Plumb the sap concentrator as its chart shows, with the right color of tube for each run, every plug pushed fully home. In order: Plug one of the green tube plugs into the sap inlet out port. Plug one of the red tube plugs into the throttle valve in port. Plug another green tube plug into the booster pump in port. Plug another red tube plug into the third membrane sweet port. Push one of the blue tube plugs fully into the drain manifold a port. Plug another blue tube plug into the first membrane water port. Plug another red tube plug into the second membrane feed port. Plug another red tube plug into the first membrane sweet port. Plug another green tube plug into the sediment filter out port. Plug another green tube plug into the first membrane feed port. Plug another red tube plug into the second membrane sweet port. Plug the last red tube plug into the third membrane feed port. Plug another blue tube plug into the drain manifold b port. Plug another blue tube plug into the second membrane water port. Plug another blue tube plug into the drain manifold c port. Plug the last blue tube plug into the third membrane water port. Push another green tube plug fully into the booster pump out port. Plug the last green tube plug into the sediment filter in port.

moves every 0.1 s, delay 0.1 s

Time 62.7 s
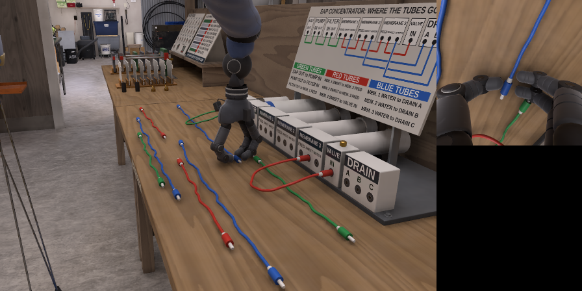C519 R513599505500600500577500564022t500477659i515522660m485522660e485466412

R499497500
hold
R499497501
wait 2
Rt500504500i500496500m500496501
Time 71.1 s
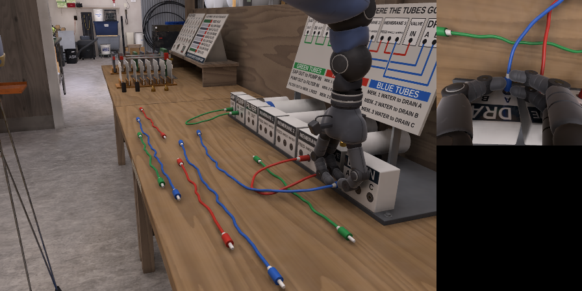C519 R566590443501600504464497593005t500483659i515509662m485512660e476458393

Rt500494500i500511498m500509500
R497499499t500493501i500512500m500509501
R496499499500500501500t500495501i500509501
R494499499501501502500i500504500
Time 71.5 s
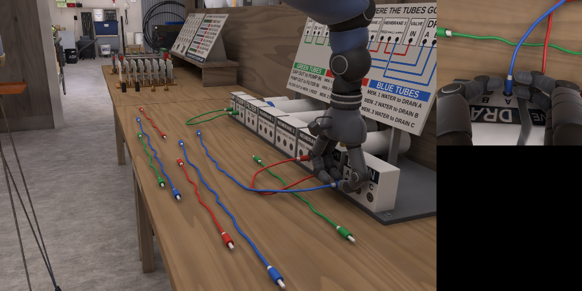C519 R565591442501600504463496593021t500477659i515521660m485521660e476458393

R493499498502501502500t500500499
R494499497502500502500
R496498498
hold
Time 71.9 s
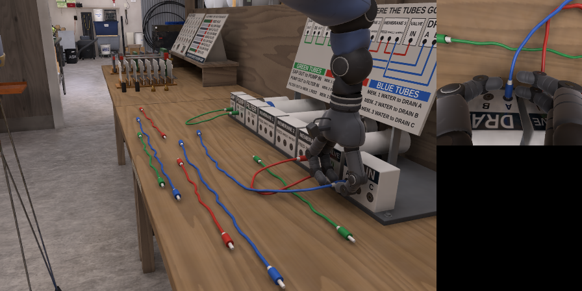C519 R563591442498600507464493593022t500477658i515522660m485522660e475458392

hold
Rt500504500i500496500m500496500
Rt500505500i500495500m500495500
Ri500495500m500495500
Rt500503500i500495500m500495500
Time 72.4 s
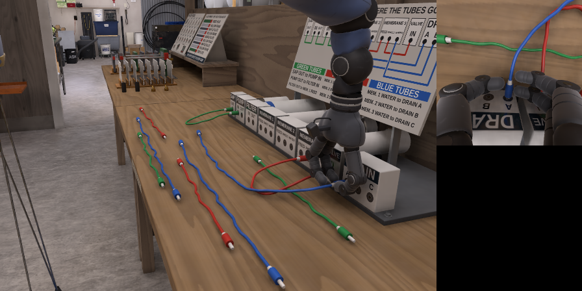C519 R563591442498600507464493593014t500481658i515517660m485518660e475458392

Rt500503500i500495500m500495500
Rt500503500i500495500m500500499
Rt500503500i500495500m500501499
Rt500501500i500495500
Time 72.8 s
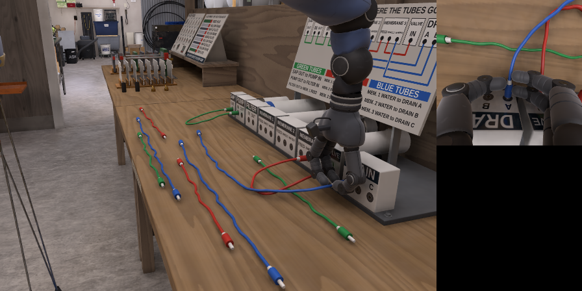C519 R563591442498600507464493593008t500484659i515512660m485517660e475458392

Rt500499500i500495500
Ri500494499
Ri500494499
Ri500497499
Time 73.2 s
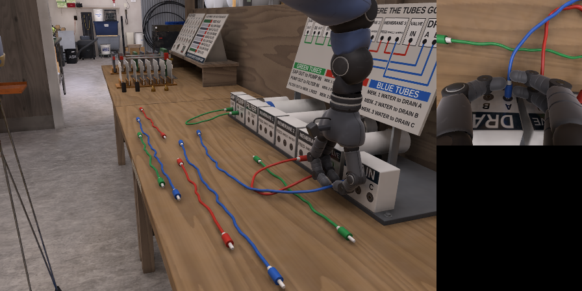C519 R563591442498600507464493593007t500483659i515509661m485517660e475458392

Rt500504498i500497497m500497499
Ri500497497
hold
hold
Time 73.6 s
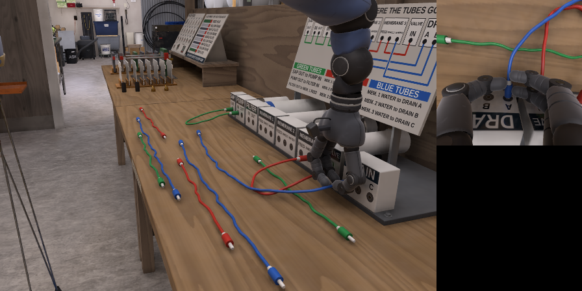C519 R563591442498600507464493593005t500485658i515509660m485515660e475458392

hold
Ri500496498
Rt500503499i500495498m500498499
Rt500504498
Rm500497499
Rt500505498i500494497
hold
Rt500506497m500496498
Ri500493497
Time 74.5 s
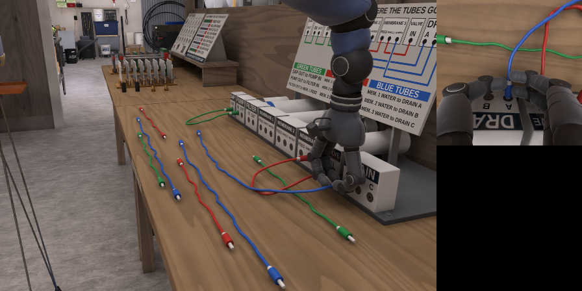C519 R563591442498600507464493593004t500485658i515509661m485515659e475458392

Rt500507496i500493496m500495498
Ri500492496
Rt500508496m500494498
Rm500494497
Rt500509495i500491495
Rm500493497
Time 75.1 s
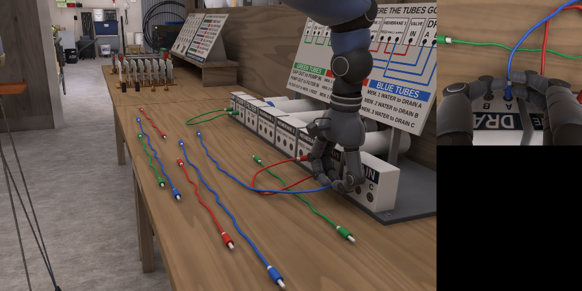C519 R563591442498600507464493593003t500485658i515508661m485515659e475458392

Rt500510495
Rt500510494i500490494m500492496
R499498501t500511494
R502498502
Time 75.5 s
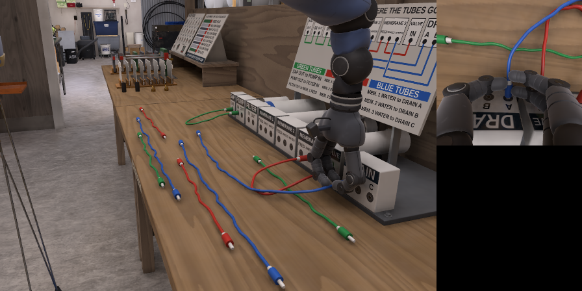C519 R563591442498600507464493593003t500486658i515507660m485514659e475458392

R506498503t500512493i500490494m500491496
R509497504i500489494
R511497505t500512493m500490496
R511498506t500513492i500489493m500489495
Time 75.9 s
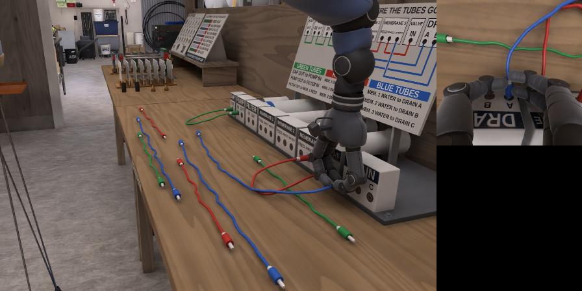C519 R564591441498600507464493593002t500486659i515507660m485515660e476458394

R509498505i500488493
R504499503t500514491m500488494
R500499501
R497499500t500515491i500487492m500487494
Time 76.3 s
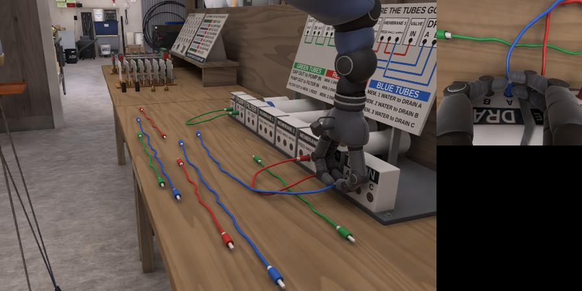C519 R565591442498600507464493593002t500486659i515507661m485515660e476458394

R496499500
hold
R497499501t500516489i500486491m500486493
hold
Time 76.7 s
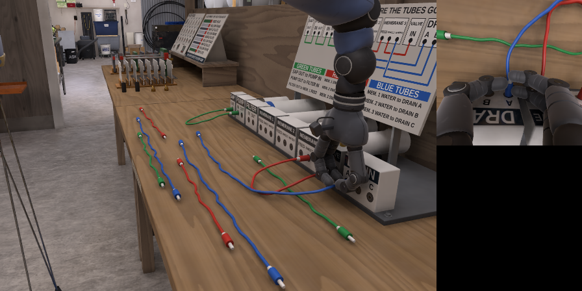C519 R565591442498600507464493593002t500486659i515507661m485514660e476458393

hold
Rm500487493
Rt500509494i500495495m500493496
Rt500497499i500507498m500502499
R497499500500498500500t500491501i500514499m500507500
Rt500490502i500513500m500508501
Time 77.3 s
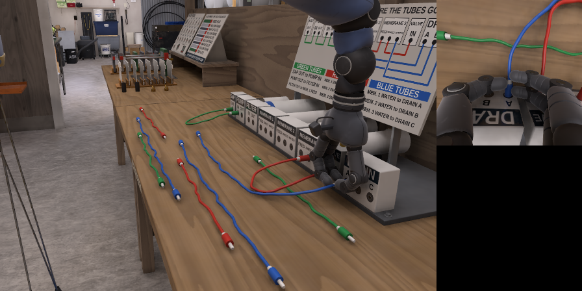C519 R564591442498600507463493593010t500483658i515513659m485516659e476458393

R498497500t500493500
R494489499t500498499i500503500m500502500
R489478497499499500500
R481470494497492499500
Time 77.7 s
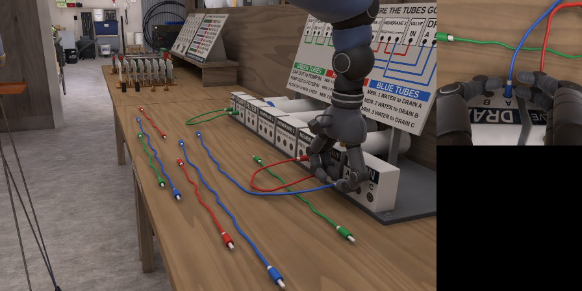C519 R562587441498600506462494592023t500477658i515522660m485522660e474457390

R473468496496484499500e489488484
R468472508496480499500e491489489
R466479523496480499500e496493494
R467489539498481500500e503497503
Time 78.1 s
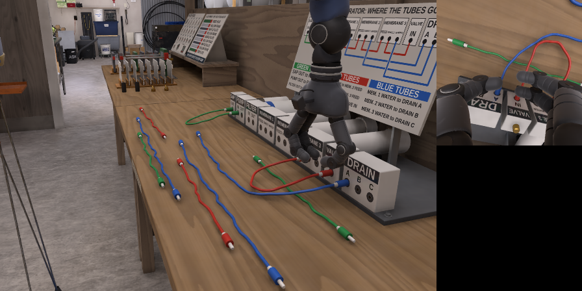C519 R550575445501600500439500579023t500477658i515522660m485522660e468452382

R470496550499482501500e511498513
R470499554500483501500e514499520
R469499553500483501500e514497519
R468499553500483501500e515499521
